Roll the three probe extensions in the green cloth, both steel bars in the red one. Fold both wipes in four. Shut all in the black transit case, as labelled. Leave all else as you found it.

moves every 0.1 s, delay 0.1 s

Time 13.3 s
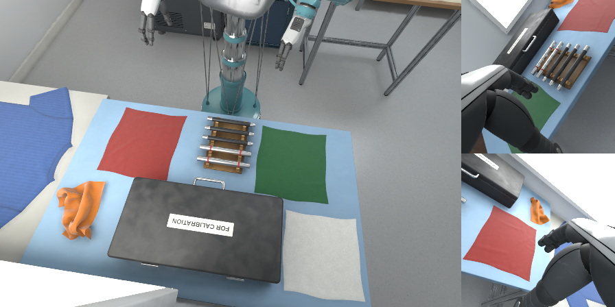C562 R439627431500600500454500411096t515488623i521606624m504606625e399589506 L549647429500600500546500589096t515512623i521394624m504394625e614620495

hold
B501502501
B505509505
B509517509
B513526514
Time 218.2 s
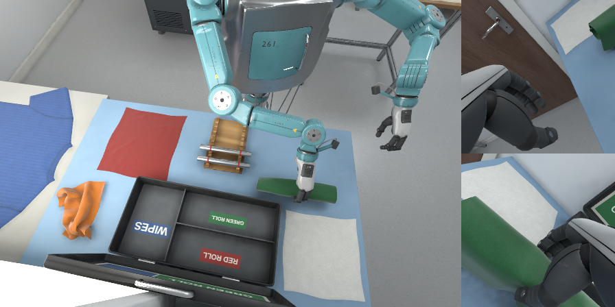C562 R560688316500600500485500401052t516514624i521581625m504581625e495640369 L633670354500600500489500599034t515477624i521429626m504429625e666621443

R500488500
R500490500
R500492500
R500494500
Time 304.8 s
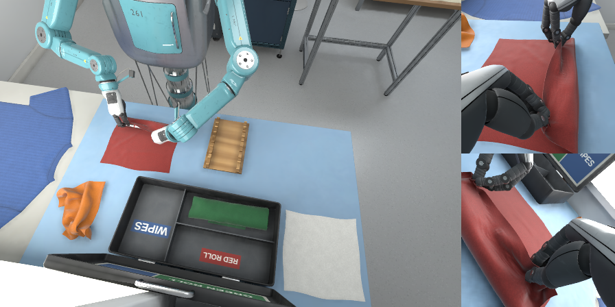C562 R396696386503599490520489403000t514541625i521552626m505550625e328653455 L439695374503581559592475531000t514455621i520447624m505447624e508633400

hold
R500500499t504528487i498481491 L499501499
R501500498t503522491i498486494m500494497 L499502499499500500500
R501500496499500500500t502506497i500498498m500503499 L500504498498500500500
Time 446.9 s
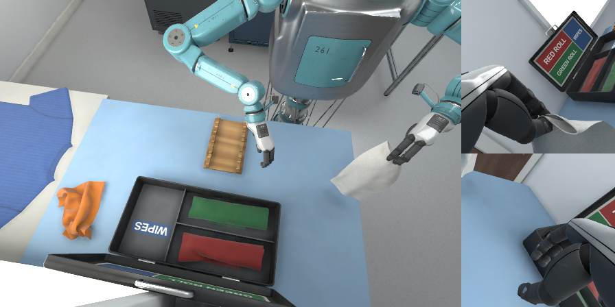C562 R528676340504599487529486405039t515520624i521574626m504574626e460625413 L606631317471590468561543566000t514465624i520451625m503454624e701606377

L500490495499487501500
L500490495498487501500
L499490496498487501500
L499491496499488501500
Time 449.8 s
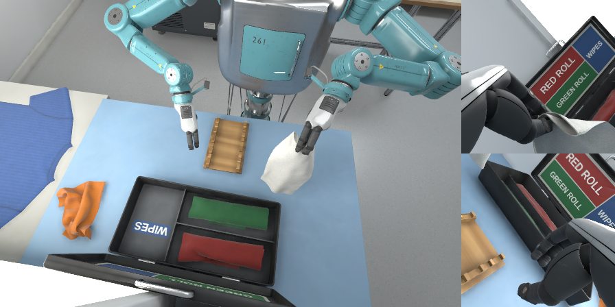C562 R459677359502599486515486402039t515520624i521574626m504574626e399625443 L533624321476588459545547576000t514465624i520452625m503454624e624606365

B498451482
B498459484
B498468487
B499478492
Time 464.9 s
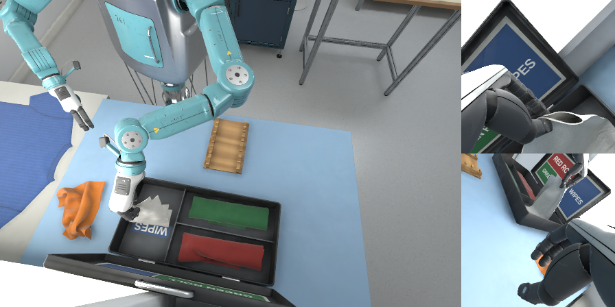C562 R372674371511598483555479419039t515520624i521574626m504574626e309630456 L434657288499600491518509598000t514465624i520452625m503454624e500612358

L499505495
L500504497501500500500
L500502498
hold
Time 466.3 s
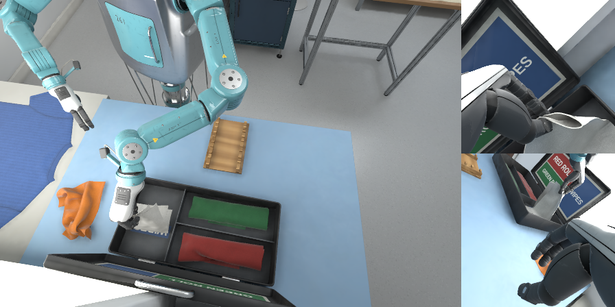C562 R372674371511598483555479419039t515520624i521574626m504574626e309630456 L433663283498599489516511598000t514465624i520452625m503454624e495615357

L498510491497500500500
L498510491
L498510491498499500500
L498510491497499500500
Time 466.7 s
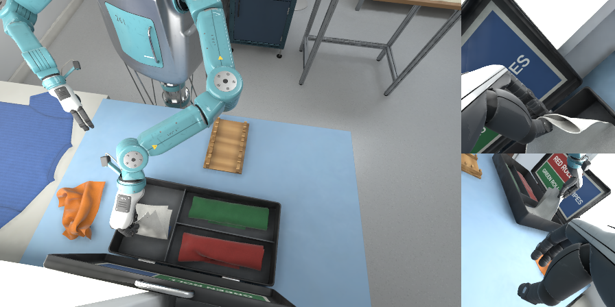C562 R372674371511598483555479419039t515520624i521574626m504574626e309630456 L432667279498599486516514598000t514465624i520452625m503454624e492616357

L498510492497499501500
L498509492498499501500
L498507492
L499505494498500500500
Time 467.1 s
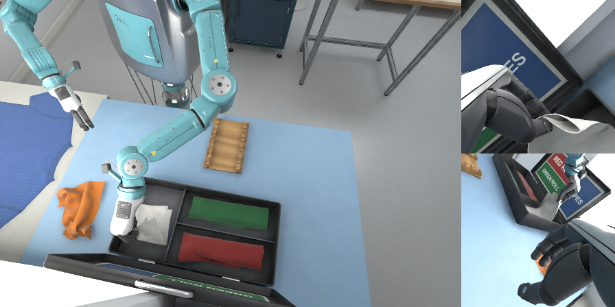C562 R372674371511598483555479419039t515520624i521574626m504574626e309630456 L431671275497598482514518597000t514465624i520452625m503454624e489618357

L499504497
L500503501
L501502504
L502502507
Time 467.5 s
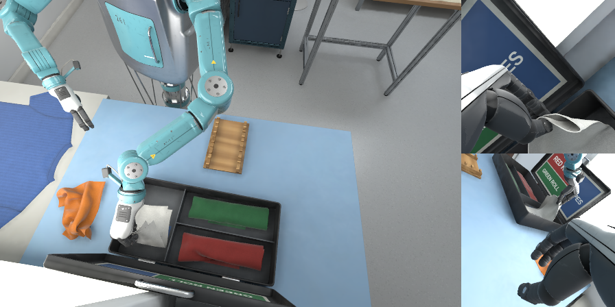C562 R372674371511598483555479419039t515520624i521574626m504574626e309630456 L430672274497598481514519597000t514465624i520452625m503454624e489619357

L502503510499499500500
L501504512
L501505513
L502506513499500500500
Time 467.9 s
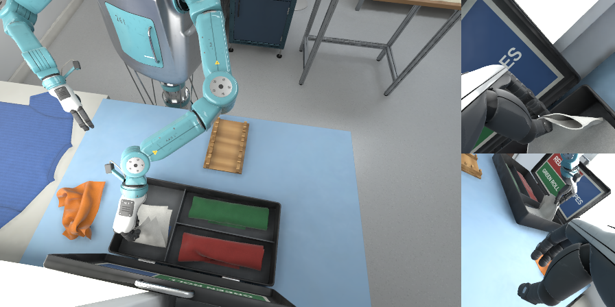C562 R372674371511598483555479419039t515520624i521574626m504574626e309630456 L431674279497598480513520597000t514465624i520452625m503454624e493620358

L502506513
L502507513
L501508513499500500500
L501509513
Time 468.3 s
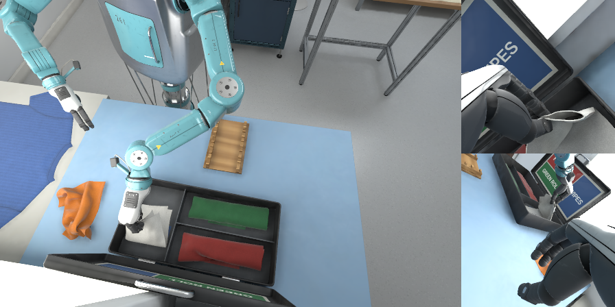C562 R372674371511598483555479419039t515520624i521574626m504574626e309630456 L432676284497598478513522597000t514465624i520452625m503454624e497622360

L502509512499500500500
L501509511499500501500
L501510511499500501500e506502503
L501510511499500500500
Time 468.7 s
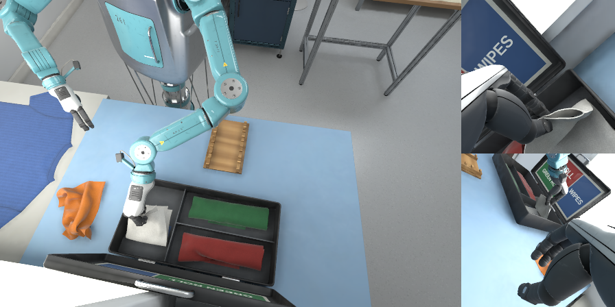C562 R372674371511598483555479419039t515520624i521574626m504574626e309630456 L432680289496597477513524596000t514465624i520452625m503454624e500624362

L501510510499500500500
L501512510499500500500
L501512509498500500500
L501512509
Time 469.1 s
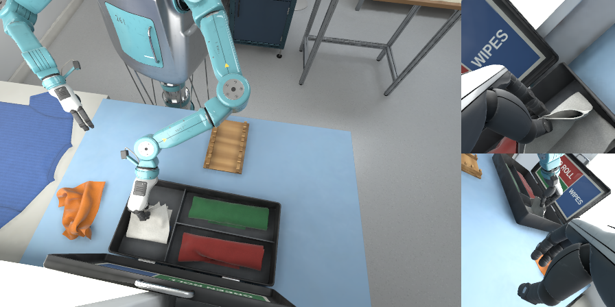C562 R372674371511598483555479419039t515520624i521574626m504574626e309630456 L433685294496597475513526596000t514465624i520452625m503454624e501626363

L501512509499500500500
L501513509499500500500
L501512508498500500500
L500511506
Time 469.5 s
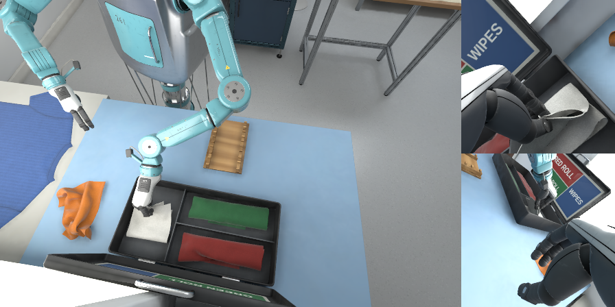C562 R372674371511598483555479419039t515520624i521574626m504574626e309630456 L434690297496596473513528595000t514465624i520452625m503454624e502629365

L500510505
L500509504499500500500
L501506502
hold
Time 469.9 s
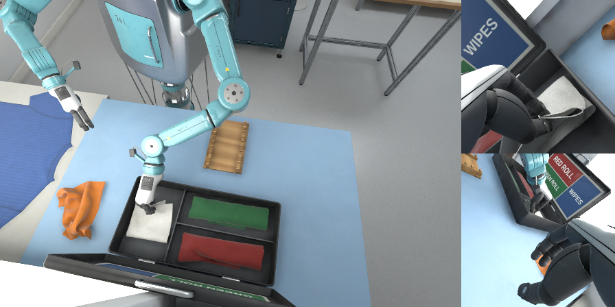C562 R372674371511598483555479419039t515520624i521574626m504574626e309630456 L434694299496596471513529595000t514465624i520452625m503454624e502631366

hold
L500500500
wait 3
L500500499
L499500497499500501500
L499500496
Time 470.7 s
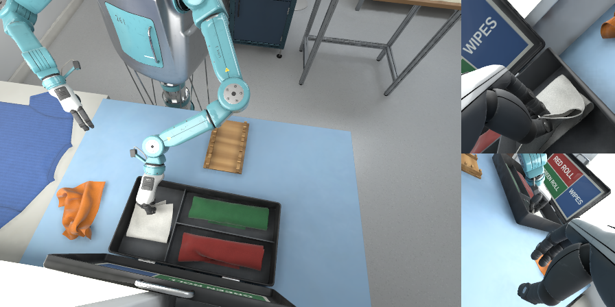C562 R372674371511598483555479419039t515520624i521574626m504574626e309630456 L433695299496595470513530594000t514465624i520452625m503454624e502632366

L500500496499500500500
L499500496498500500500
L499500496
L499501496498500500500
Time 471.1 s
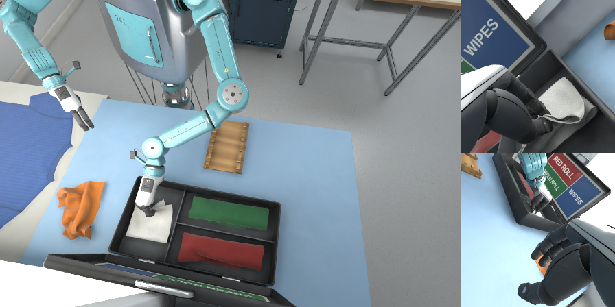C562 R372674371511598483555479419039t515520624i521574626m504574626e309630456 L433695297495595468513532594000t514465624i520452625m503454624e501632366

L499502496498500500500
L499504498498500500500
L500504498498500501500
L500505498498500501500
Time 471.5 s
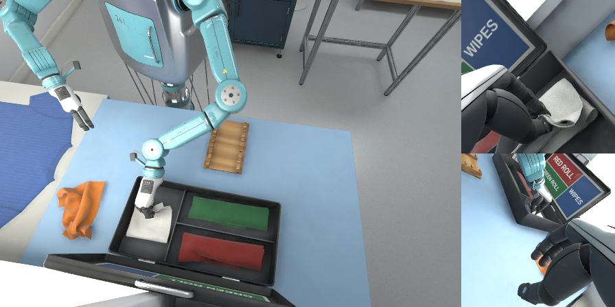C562 R372674371511598483555479419039t515520624i521574626m504574626e309630456 L433696296495594466513535593000t514465624i520452625m503454624e500633367

L500504498498500500500
L500504499498500500500
L500503499
hold
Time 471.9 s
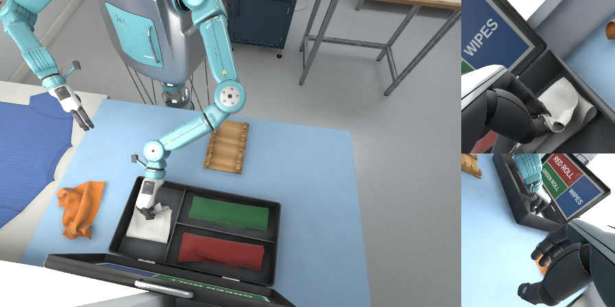C562 R372674371511598483555479419039t515520624i521574626m504574626e309630456 L433698295495593463513537592000t514465624i520452625m503454624e499635367

L500501500
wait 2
L500499500
L500496500501500500500
L501492501502500500500e503492496
L501489501502500500500
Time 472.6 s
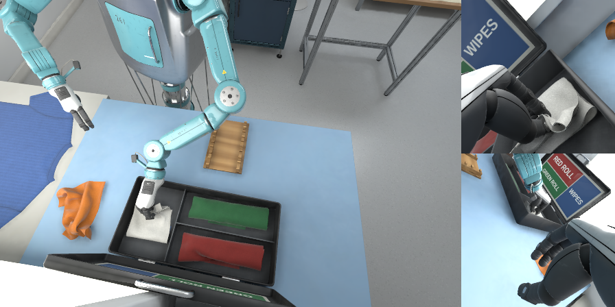C562 R372674371511598483555479419039t515520624i521574626m504574626e309630456 L433697295495593464513536592000t514465624i520452625m503454624e500633366

L500486500503500499500
L500485497503500499500
L500485495503500500500
L499486493
